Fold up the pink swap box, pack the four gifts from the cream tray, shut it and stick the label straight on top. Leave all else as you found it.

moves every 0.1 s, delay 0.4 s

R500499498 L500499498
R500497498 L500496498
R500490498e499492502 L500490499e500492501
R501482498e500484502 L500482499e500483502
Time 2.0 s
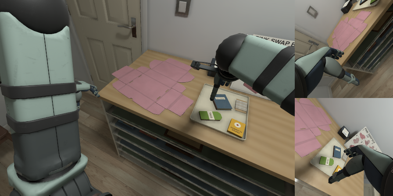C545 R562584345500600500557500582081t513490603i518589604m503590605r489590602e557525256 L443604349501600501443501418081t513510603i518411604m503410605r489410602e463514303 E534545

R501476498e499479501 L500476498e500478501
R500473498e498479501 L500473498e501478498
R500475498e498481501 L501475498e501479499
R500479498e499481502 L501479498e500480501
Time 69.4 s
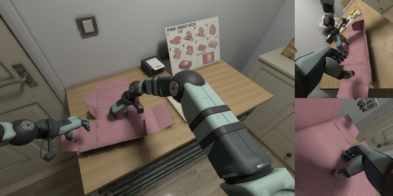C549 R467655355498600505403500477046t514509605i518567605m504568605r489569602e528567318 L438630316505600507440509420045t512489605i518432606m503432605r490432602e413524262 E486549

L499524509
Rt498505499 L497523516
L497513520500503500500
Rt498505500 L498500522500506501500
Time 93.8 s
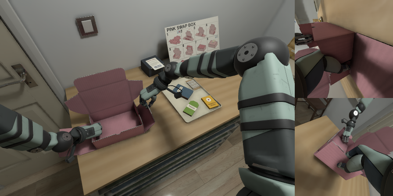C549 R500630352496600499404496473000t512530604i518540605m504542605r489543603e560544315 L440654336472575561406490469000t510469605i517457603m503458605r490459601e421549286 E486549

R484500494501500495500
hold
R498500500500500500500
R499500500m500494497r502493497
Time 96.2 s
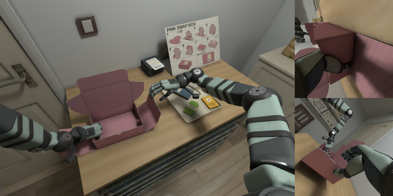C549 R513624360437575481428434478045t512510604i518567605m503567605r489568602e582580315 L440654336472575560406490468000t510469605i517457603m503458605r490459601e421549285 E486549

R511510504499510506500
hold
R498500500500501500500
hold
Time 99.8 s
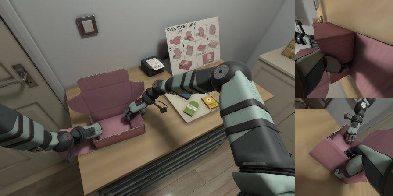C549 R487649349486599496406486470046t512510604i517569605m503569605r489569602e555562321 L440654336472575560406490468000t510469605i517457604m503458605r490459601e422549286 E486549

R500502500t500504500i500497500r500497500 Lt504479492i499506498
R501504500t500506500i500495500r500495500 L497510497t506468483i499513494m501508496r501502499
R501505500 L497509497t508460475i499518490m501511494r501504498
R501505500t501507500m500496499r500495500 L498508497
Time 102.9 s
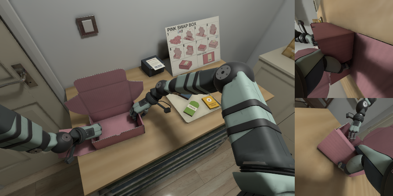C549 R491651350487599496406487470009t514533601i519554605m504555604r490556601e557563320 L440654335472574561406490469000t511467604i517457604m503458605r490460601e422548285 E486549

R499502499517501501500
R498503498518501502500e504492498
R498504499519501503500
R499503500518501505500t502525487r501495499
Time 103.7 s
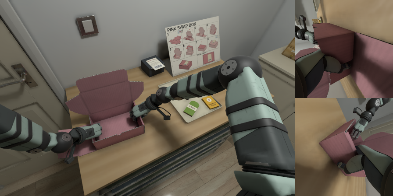C549 R490653351485596524405493468007t514532602i520551605m504553605r490554601e559558319 L440654335471574560406489468000t511467604i517457604m504458605r490460601e422548285 E486549

R501515499504500500500t504529483i497486493m500493497r499498500
hold
hold
Rr500497499
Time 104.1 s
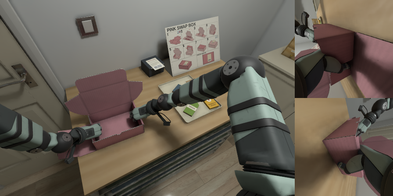C549 R490653352481590540405494468004t514532602i520547603m504550603r490552601e559558320 L440654335471574560406489468000t512467604i517456604m504458605r490460601e422549286 E486549

hold
Rt503523488i497490495m500495497
Rt502516493i497494498m500497499r500499500
R501515500503499501500t501512495i498496498m500499499
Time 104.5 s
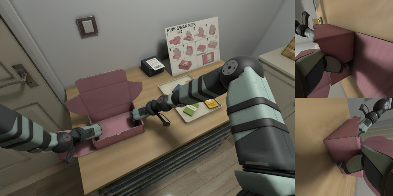C549 R489654352482589542405495469003t513533602i520547603m504550604r489552601e559558320 L440654335471574560406489468000t512467604i517456604m504458605r490460601e422549286 E486549

R501516500506499500500t501509497i499497499
R501517499507500499500t501508498i500498500m500500499
R501518499507499499500t500506498i500499500
R501518499507499499500t500506499m500501501 Lt506462475i499521487r500502499
Rt500506499i500501500
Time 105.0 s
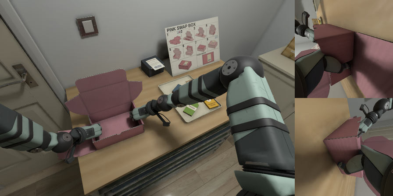C549 R489654353482588543405495469005t513532602i518548603m504550604r489552601e559558321 L440654335471574560406489468000t512467604i517456604m504458605r490460601e422549286 E486549

R503517499t500505499
Rr500501501
Rt500508498i500498500m500498500
hold
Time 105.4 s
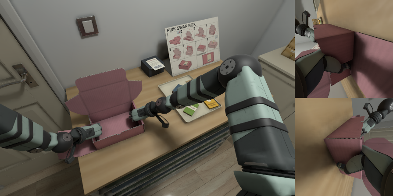C549 R489654353484586549405500469008t514529603i518548604m504551604r489551601e557557321 L440654336471574561406489468000t511467604i517456604m504458605r490460601e422549286 E486549

Rt500507498r500499500
R504515499498499500500t500505499i499500500
R504512499490498500500t500503499i500501500m500501500
R504509500485498500500t500502499
R505505501483499500500i500501500 Lt505463476r501503499
R505501501482499500500t501502500
R504498500481499500500t501501500
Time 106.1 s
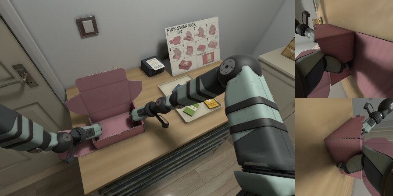C549 R489654353484587547405500469007t513529603i518549604m504550605r489551602e557557320 L440654335471574561406489468000t511467604i517456604m504458605r490460601e422549286 E486549

R504496500481499499500i500501500
R503495500481499499500
R502496499485499499500
R502497499492500499500t500499500
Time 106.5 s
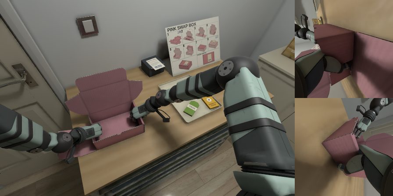C549 R490654351485596524405493468009t512529603i517550604m504551605r489552602e557559320 L440654335471574560406489468000t511467604i517456604m504458605r490460601e422548285 E486549

hold
hold
hold
hold
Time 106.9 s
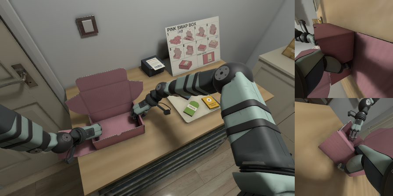C549 R491653350487599498406487470009t512529603i517551604m504552605r489552602e557564321 L440654335471574561406489468000t511467604i517457604m504458605r490460601e422548285 E486549

Rt501504500i500498500m500499500
Rt502516495i500491498m500495499r500497499
R500499499t504528486i499484493m500491496r501495498 Li499521488r501504498
R500498499t505532480i499480490m500489494r501493498 L499501499
R500497499t505530481
R500497499t505531481i500480491m501488495
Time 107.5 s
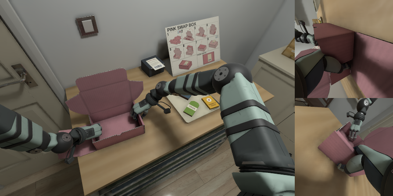C549 R491653350487599496406487470010t512529603i517551604m504552605r489552602e557564321 L440654335472574561406490469000t511467604i517457604m504458605r490460601e422548285 E486549

R500497499t505530481r501493497
R500497499i499480490
hold
hold
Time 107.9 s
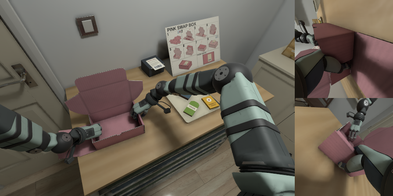C549 R491652350487599496406487470003t513534602i518549604m503550604r490552602e557564321 L440654334472574561406489469000t511467604i517456604m504458605r490460601e422548285 E486549

L500501499
hold
R500499499501500501500
R500500499508500501500
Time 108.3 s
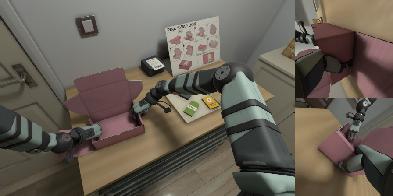C549 R491651350487599496406487470003t513534602i516549604m504550605r490552602e557563320 L440654334472574561406490469000t511467604i517456604m504458605r490460601e422548285 E486549

R499502499515501501500
R498503499518502501500e503490498
R498503499519501502500
R498503499519501504500
R498504500517502505500
R499506500513502504500
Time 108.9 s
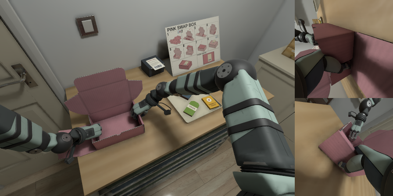C549 R491652350486599507406489469003t513534602i516549604m504550605r490552602e557560320 L440654334472574561406490469000t511467604i517456604m504458605r490460601e422548285 E486549

R500508499508501501500
R500511500506501500500i500482492r500494498
R501514500505500500500
R501514500503500500500t506533480r500495498
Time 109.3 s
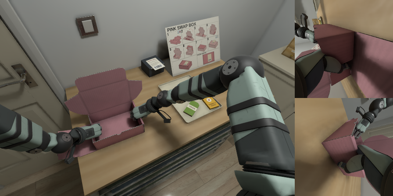C549 R490653351482593533406493468003t512533603i516548604m504550605r490551602e559558319 L440654335471574561406489468000t511467604i517456604m504458605r490460601e422548285 E486549

hold
hold
Rt504527485i498486494m499492496
Rt503521490i499490496m499494497r500497499
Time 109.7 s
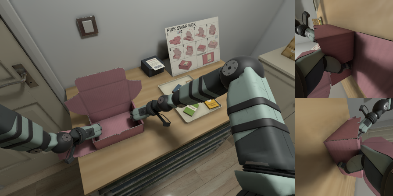C549 R489654352480589542405494468003t512532603i518547604m504549605r490551602e559558320 L440654335471574561406489468000t511467604i517456604m504458605r490461601e422549286 E486549

R502515500504500499500t503517493i500493497m500496497
R501516501506500499500t503514495i501494498m500497498r500498499
R501517500507500498500t502512496i500496499
R502517500507500498500t502511496i500497499m500498499
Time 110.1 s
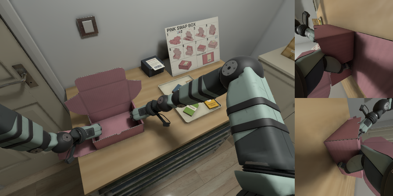C549 R489654352481589542405494468004t512532603i516547604m504549605r490551602e559558321 L440654336471574561406489468000t511467604i517456604m504458605r490461601e422549286 E486549

Rt501510497r500499500
R503517500503499500500t501510497i500498499
Rt501509498m500499500
hold
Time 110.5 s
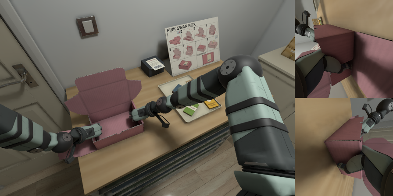C549 R489654353483586547405499469005t512530603i517547604m503549604r490550602e558558321 L440654336471574561406489468000t511467604i517456604m504458605r490461601e422549286 E486549

Ri500499500
Rt501509497
Rt501507498 L500501500t504471485i499517491m500508496r500503498
R502515500500499500500t500502500i500499500 L499500498501499498500t501489496i500506497m500503498r500501499
R501514501498498499500t500499500i500500499m500501500r500501500 L497500497502496496500t500501500i500499500m500499500r500499500
R501512501498498500500i500501500 L496500496503495495500
R501510502497499500500m500502500r500502500 L496499495502496495500m500499500r500499500
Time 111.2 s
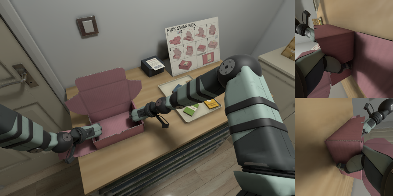C549 R489654353484586549405500469006t513529604i518547604m503549605r490550602e557557321 L440654336471574561406489468000t511467604i517456604m504458605r490461601e422549286 E486549

R500508502496499499500t501500499i500502500m500502500r500502500 L497497496499496494500t500499499i500498500
R500506502496498499500t501498500i500503500m500504500r500504500 L498494496495496493500t501501499i500496500m500497499r500498499
R499504502496498500500t501494500i500510501m500508501r500507500 L498490497490497493500t501505499i500492500m500491499r500493500
R499502501495499500500t501489500i500517502m500511501r500510500 L499487498486498492500t502508499i500489501m500488500r500487500
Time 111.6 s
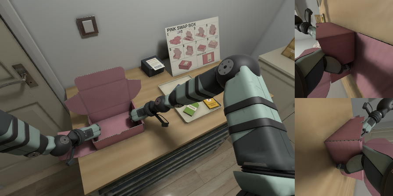C549 R488654352484588544406499467010t512526604i518547604m503549604r490550602e556557320 L439654334472574561407495462002t511470605i517455604m504457605r490458602e419550285 E486549

R499501500495499499500t500485500i500523502m500512501r500511500 L500485498484498492500t502511500i500487501m499487501r500487500
R498500499495499499500t500483499i500525500m500512500r500512500 L501483498483497492500t501511501i500487501m499488501r500487500
R498499499494499499500t500488500i500525498m500512500r500512500 L502480499483497492500t500510500i500488500m499489500r500489500
R498498500494499499500t500491500i500520497m500514499r500512500 L502478499484497491500t500508500i500491500m500491500r500489500
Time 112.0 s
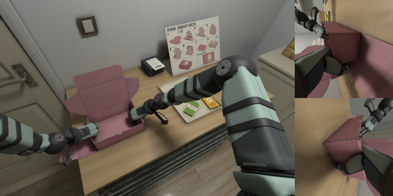C549 R488655352485591539406499465019t513522604i518552603m503555605r490556602e555557320 L438651332477583551409500458010t511473604i517450604m504451604r490453602e418546282 E486549

R498497500495499499500t500491500i500505500m500515499r500510500 L498476498488498488500i500495500m500494500
R498497499495499498500t500495500i500495502m500512499 L492476495492500486500i500499500
R498498498496499497500t500498500i500492502m500503500r500503500 L486477492495501484500
R498499498498499497500m500497500r500502500 L482480490497501482500
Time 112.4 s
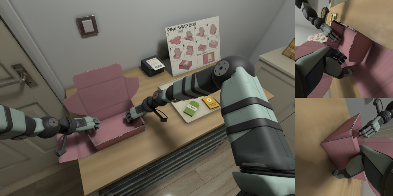C549 R487654352485594531407497465058t513505604i518581604m503571606r490571602e554558319 L439643330486595527411500454038t512485604i517434605m503436605r490437602e420537278 E486549

R499501497499500497500 L476486488501501481500
R500502497499500496500 L472493486504501482500
R500502496499500495500 L470497485506501482500
R500502496499500495500 L470499485506501482500
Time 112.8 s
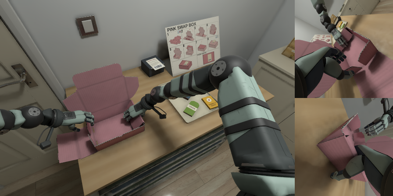C549 R486654352488596525407498463069t513499604i518580605m503583605r489579602e553558319 L435633328508598516413514454045t513489604i517432605m504432605r490432602e412535271 E486549

R501503497499500496500r500499501 L469505485507501482500
R501503497499500496500r500498501 L470510485507501483500
R501504497499501496500t500501501 L474513487507500486500
R501505497499501496500i501499501r500497500 L478514489506500489500
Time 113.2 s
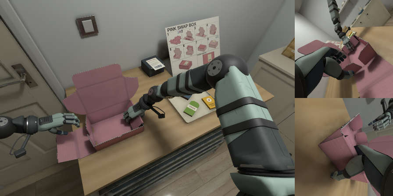C549 R486654351494597523407503463067t513500604i518579605m503580605r489581602e550557319 L424630322535591521419541457045t513489604i517432605m504432605r490432602e395545261 E486549

R502505496500500496500 L481514490506500490500
R502506496500500496500t500502500i502499501 L486516492504500492500e498554485
R502507496499500495500t500503500i502496500m500498500r500499500 L491519494503500494500e502547487
R502508496499500495500t500512501i502492501m500496501r500498500 L495519497503500495500
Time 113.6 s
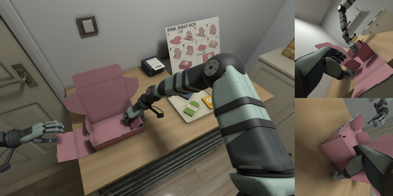C549 R486654351498598522407506464067t513499605i516579605m503580605r489581602e548556319 L412634317555578529431562463045t513489604i517432605m504432605r490432602e382568252 E486549

R502508496500500495500t501520500i502487500m500493500r501497500 L496517497502499496500
R502508496t501514500i502489501m500496500 L499510498
Rt500504500i503491501m500499500r500498500
Rt500495500i503493501m500502500
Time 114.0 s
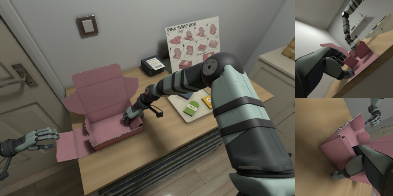C549 R486654350501598521407508463066t513501605i515579605m503579605r489580602e546555319 L405641314564570533438572468045t513489604i517432605m504432605r490432602e380589245 E486549

Rt500492500i503495501m500503500
Rt500493500i503496501m500503500r500499500
Rt500495500 L501499500t500499500i500501500m500501500r500501500
R501506497500500497500t500510500i503490501m500498500r500497500 L502492501500500501500t500495500i500504500m500504500r500504500
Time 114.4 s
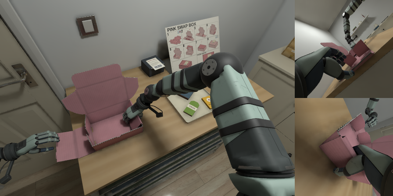C549 R486654350501598520407508463052t513512605i515579605m503574605r490579602e546556319 L404645314565567535441574468045t513489604i517432605m504432605r490432602e382599244 E486549

R500503497500500499500t501528498i502481501m500492500r500495500 L502481500499500503500t500494500i500505500m500505500r500505500
R500500498501499501500t503541492i502473499m500488499r500493501 L502475500498499504500i500505500m500505500r500505500e489456500
R500497499501499502500r500493500 L508477502497499506500t500496500i500505500m500505500r500504500
R499494500501500502500t503528486i501467491m500480495r500491500 L515481505495500508500t500499500i500501500m500501500r500504500
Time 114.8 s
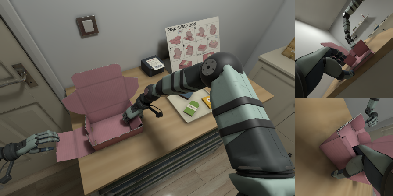C549 R486654350501598521407509463063t513503605i515579605m503577605r490580602e546555319 L405644314565567535441574468044t513489604i517432605m504433605r490432602e382599244 E486549

R498493499501500503500t502522490i501470493m500481496 L519483508495500509500t501487498i500507499m500504499
R500495498501500504500t501516493i501476495m500485497r500493500 L524485510495500510500t500499500i500502500m500501500r500501500
R503498497500500504500t501519493i500481496m500490498r500494499 L526485511494500512500t500495499i500504499m500502499
R504499497500500504500 L527485512493500512500t499504501i500498500m500500501
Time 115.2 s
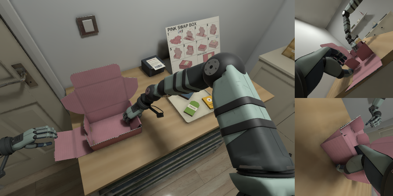C549 R486653349497598520408505462032t514525604i516569606m503570605r490574602e548556319 L407635315560573533436568465032t513483604i517439605m504439605r490438602e379582244 E486549

R503500497500500504500 L527485512494500512500
R503500497500500504500 L527486512494500512500i500498501
R503500496500500504500 L526486512494500512500
R503499496500500504500 L527486512494500511500t500501500
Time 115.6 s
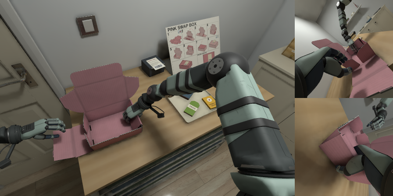C549 R485652349492598520408500462029t513522603i517564605m503564606r490569602e550555319 L416629320547584526426554459024t513478604i517442605m504441605r490440602e383560251 E486549

R504499496500500504500t502525490i500481495m500490496r500495500 L528488513495500511500
R504500497500500503500t503528488i500478494m501489496r500494500 L531494514497500510500
R504500498500500503500t503531486i500476493m501488495 L534500515498500509500
R504499498i501476493r501493499 L534502516500499508500
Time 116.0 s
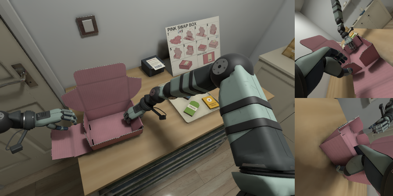C549 R486652347487597520408495462029t513522603i516564605m503564606r490569602e553556319 L427624325531593517418536455028t512480604i517440605m504440606r490440602e394543258 E486549

R504499497501500502500 L535503515500499508500
R503499497501500503500m500488496e507505501 L535503514500500508500
R503499498501501502500e508506501 L535503515500500508500
R504499498501500501500e506503500 L534503516501499508500
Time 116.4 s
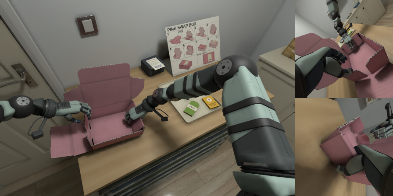C549 R487652347483596520408491462028t513523603i516564605m504563605r489568602e556557319 L440623331517598513414521453028t512481604i517440606m504440606r490440602e406534266 E486549

R503498499501500501500e502501500 L534504516501499508500
R502497499 L533506516500500506500
R502496499501500501500 L532508516499500504500
R501496500 L531509517499500503500
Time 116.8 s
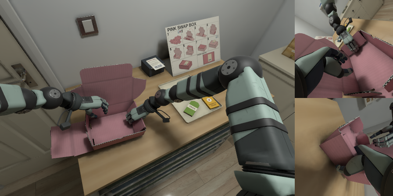C549 R488652346480596522408490462028t514523603i517564605m504563606r490568602e559558319 L455624338505599513413510453028t512481604i517440606m504440606r490440602e420531273 E486549

R501497499 L530510517
R500498499501500500500 L530510517500500502500
L526509514499500502500
L514504506
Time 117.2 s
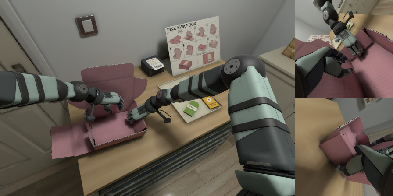C549 R489651346480595523408489462028t514523603i517563605m504563606r490568602e560557319 L469628346497599512412503452028t512481604i517440606m504440606r490440602e433533280 E486549

hold
hold
L499499498501500500500
hold
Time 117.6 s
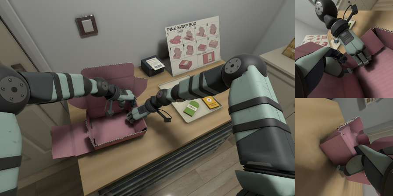C549 R489651346480595523408490462028t514523603i517563605m504563606r490568602e560556318 L481632353494599510412499452028t512481604i517440606m504440606r490440602e443539285 E486549

hold
hold
hold
Rt503530487m500487495 L499498498
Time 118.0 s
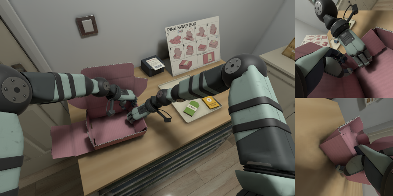C549 R489651346480595524408490462028t514523603i517563605m504563606r490568602e560556319 L481632353494599511412500452028t512481604i517440606m504440606r490440602e444540286 E486549

L499498497
hold
hold
hold
R500501498503501497500 L501498497
